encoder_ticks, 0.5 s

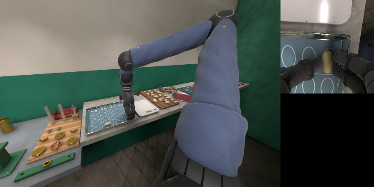R joints 3 129 4 135 -65 31 -8, 462 -476 32, 0 0 -100, -87 49 0, 19, tips 0 -21 177, 15 20 178, -15 20 178. Torso joints 373. Base. Head -56 22. Camera 104 -83 406, 51 -77 -38, -83 -56 0
2085,3515,2096,3586,1311,2403,1954,19,0,-21,177,15,20,178,-15,20,178,373,0,0,2048,1409,2301

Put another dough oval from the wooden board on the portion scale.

2158,3536,2032,3541,1282,2447,1708,26,0,-25,177,15,23,178,-15,23,178,374,0,0,2048,1410,2301
